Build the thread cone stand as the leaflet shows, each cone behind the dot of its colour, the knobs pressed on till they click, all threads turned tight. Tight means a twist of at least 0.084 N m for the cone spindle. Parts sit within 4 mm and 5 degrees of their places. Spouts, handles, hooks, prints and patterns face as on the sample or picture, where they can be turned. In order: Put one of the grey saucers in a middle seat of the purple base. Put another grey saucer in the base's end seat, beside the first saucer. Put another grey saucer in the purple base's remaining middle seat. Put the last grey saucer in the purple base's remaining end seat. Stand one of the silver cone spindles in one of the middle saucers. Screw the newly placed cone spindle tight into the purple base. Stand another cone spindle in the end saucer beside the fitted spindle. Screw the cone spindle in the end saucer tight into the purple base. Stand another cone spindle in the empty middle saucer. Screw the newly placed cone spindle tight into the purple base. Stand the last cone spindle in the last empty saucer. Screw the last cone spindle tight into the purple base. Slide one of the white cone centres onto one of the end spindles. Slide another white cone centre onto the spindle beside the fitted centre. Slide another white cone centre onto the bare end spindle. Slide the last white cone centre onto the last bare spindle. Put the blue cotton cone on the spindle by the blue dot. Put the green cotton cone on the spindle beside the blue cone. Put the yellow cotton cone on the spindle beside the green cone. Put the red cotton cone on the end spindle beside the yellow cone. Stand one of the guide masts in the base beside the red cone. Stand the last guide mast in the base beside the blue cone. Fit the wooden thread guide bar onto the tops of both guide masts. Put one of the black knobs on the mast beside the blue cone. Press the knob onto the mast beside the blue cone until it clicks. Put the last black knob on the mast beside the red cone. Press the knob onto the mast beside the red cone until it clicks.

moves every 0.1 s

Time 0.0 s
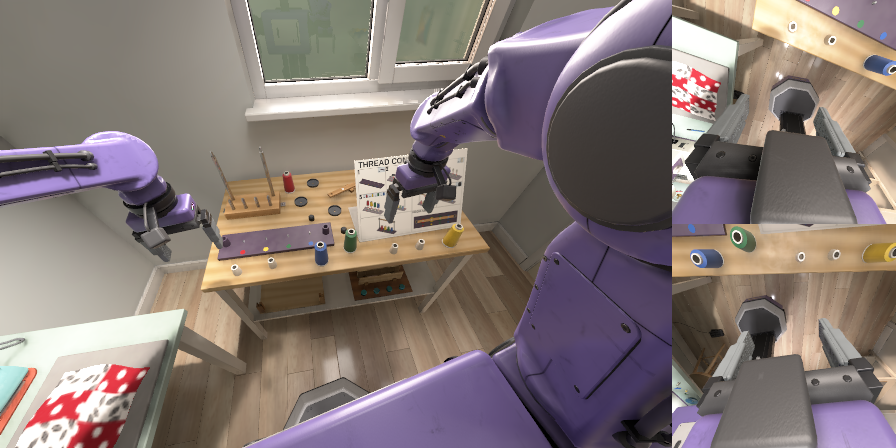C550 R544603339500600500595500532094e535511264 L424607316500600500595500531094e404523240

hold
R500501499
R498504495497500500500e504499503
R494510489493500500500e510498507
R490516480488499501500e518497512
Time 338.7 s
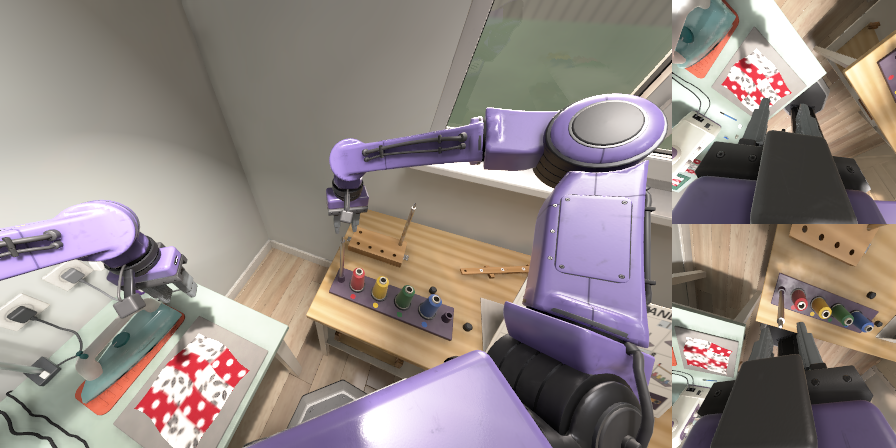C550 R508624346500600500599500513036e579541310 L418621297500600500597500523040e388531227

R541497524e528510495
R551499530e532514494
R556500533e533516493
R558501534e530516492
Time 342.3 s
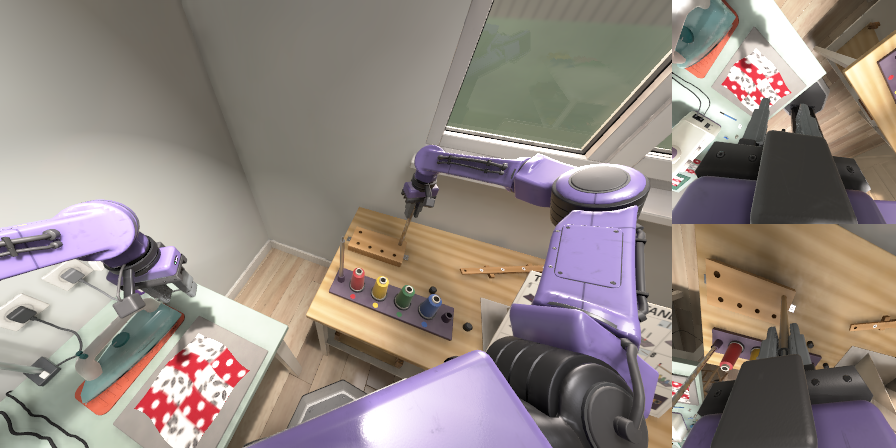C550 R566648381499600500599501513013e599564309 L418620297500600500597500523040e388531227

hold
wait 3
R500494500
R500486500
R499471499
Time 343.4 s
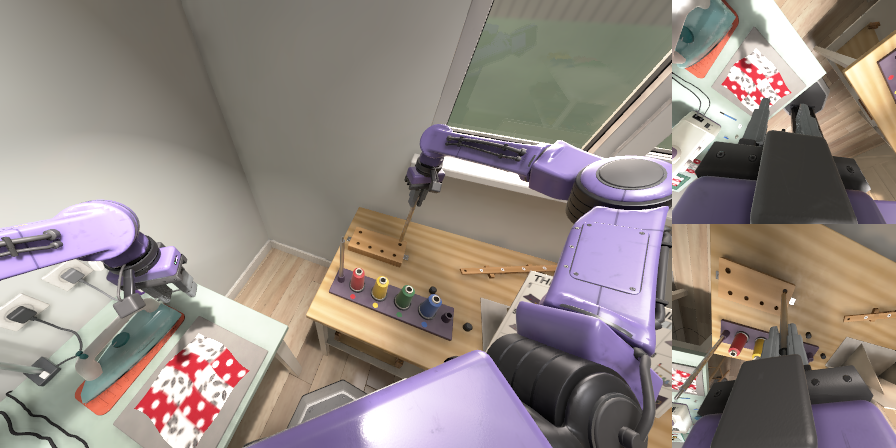C550 R565631379499600500599501513013e601558306 L418621297500600500597500523040e388531227

R487434484e504478487
R486434483e501477488
R485433483e498476489
R485433483
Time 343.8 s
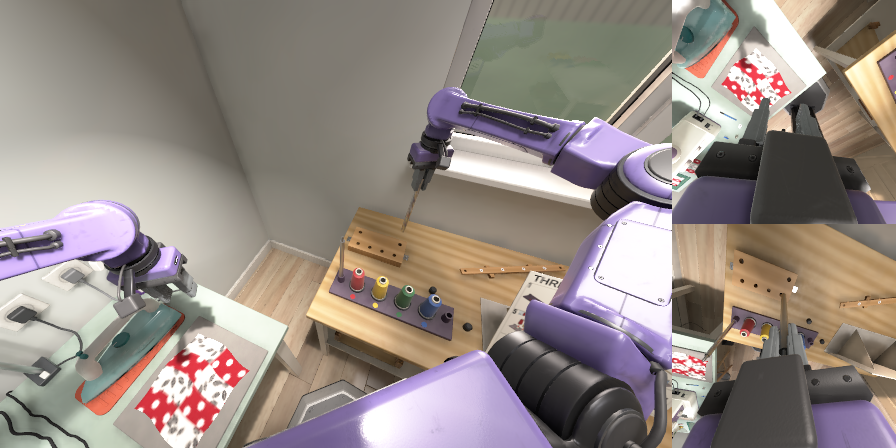C550 R561609374499600500599501513013e602550301 L418621297500600500597500523040e388531227

R485433483
R485433482
R485434482e489473489
R482437478e488473488
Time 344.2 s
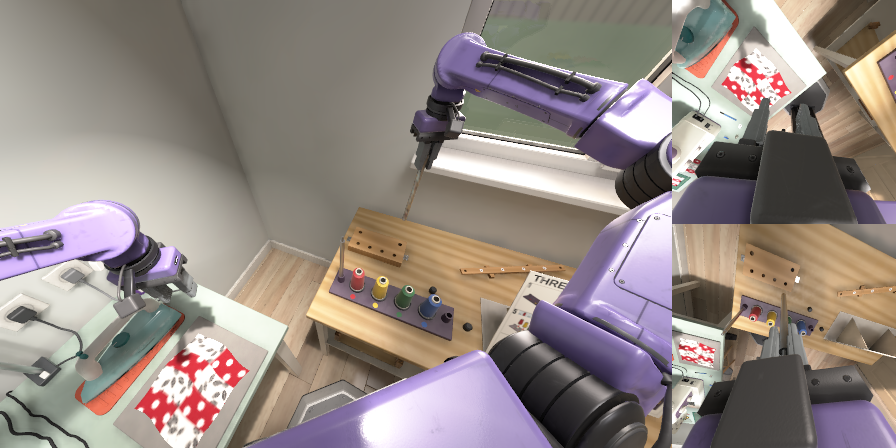C550 R556587368499600500599501513013e600541297 L418621297500600500597500523040e388531227

R478443475e488474487
R475458471e491478486
R475473470e494483488
R480487476
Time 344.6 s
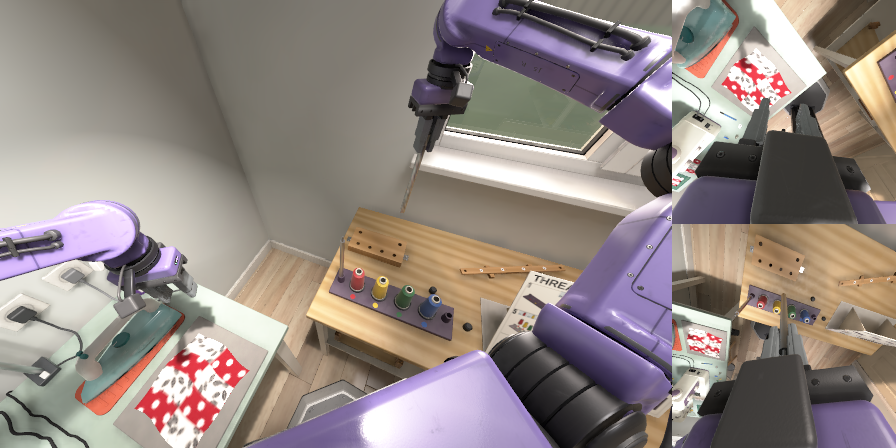C550 R548571360500600500599500513013e597534293 L418621297500600500597500523040e388531227

R486494483
R487498484
R483500479
R473500468e502497494
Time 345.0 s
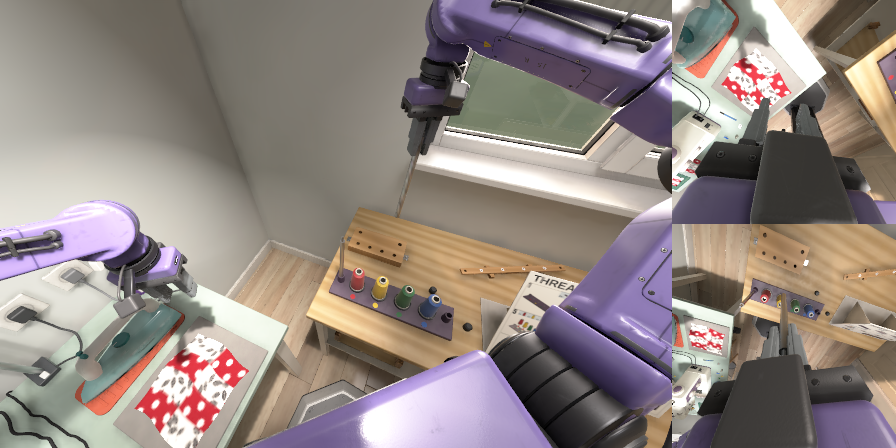C550 R543570353500600500599500513013e596531290 L418621297500600500597500523040e388531226

R465499459e503502499
R461499454e503504502
R463499456e501505505
R471500465e499502504
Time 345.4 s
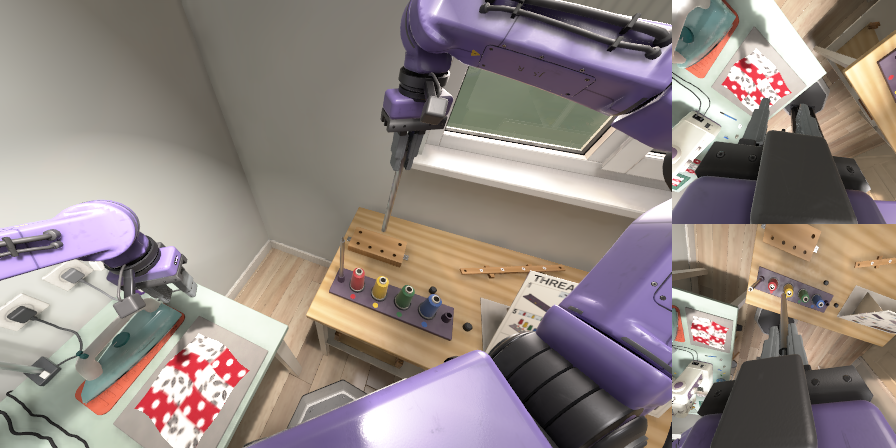C550 R531570339500600501599500513013e597532290 L418621297500600500597500523040e388531227

R481500476e498500502
R490500487e498499501
hold
hold
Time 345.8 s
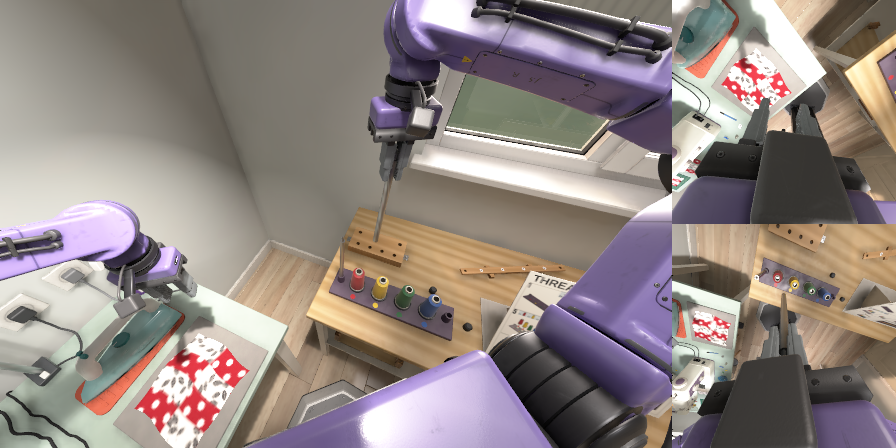C550 R526570333500600500599500513013e597532291 L418621297500600500597500523040e388531227

hold
hold
B500500503
B500500512
B500500525
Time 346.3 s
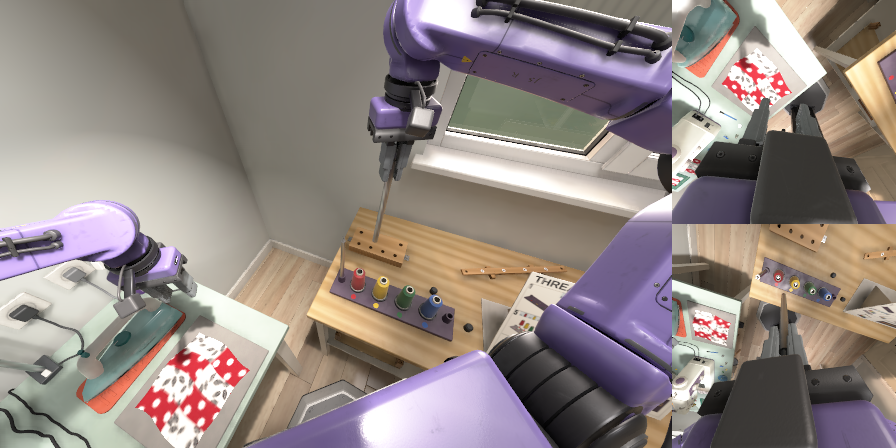C550 R526570333499600500599501513013e597532291 L418621297500600500597500523040e388531227

R498499499 L499500499 B500500538
R497499499 B500500549
B500500559
L498500499 B500500567
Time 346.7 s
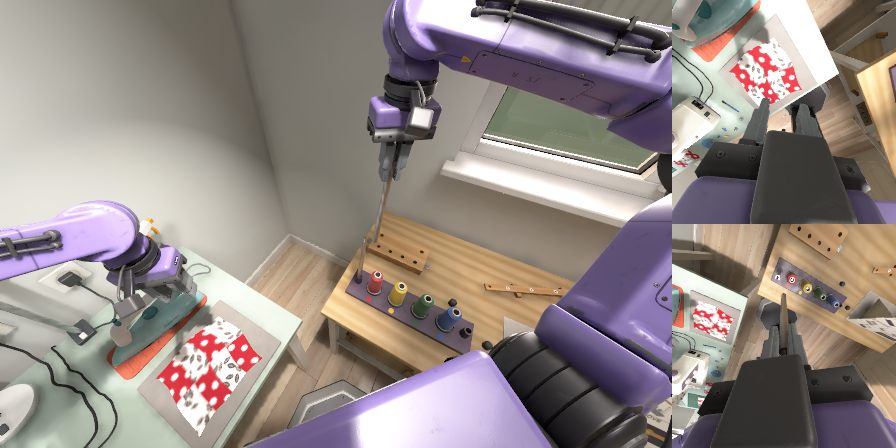C550 R526570333499600500599501513013e597532291 L418621297500600500597500523040e388531226

B500500573
R499500500 B500500576
R499500500500499500500 L500500499 B500500578
B500500577
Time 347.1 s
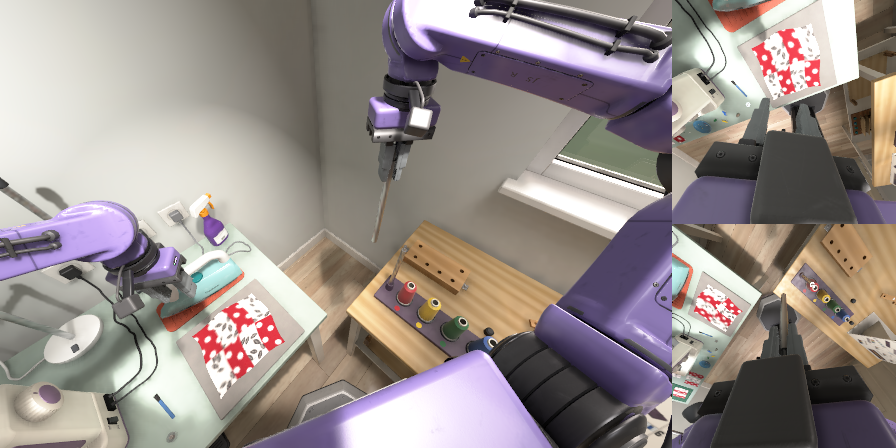C550 R526570333499600500599501513013e596532291 L417621297500600500597500523040e388531226

R500499499 L500500499 B500500574
B500500568
B500500560
B500500551
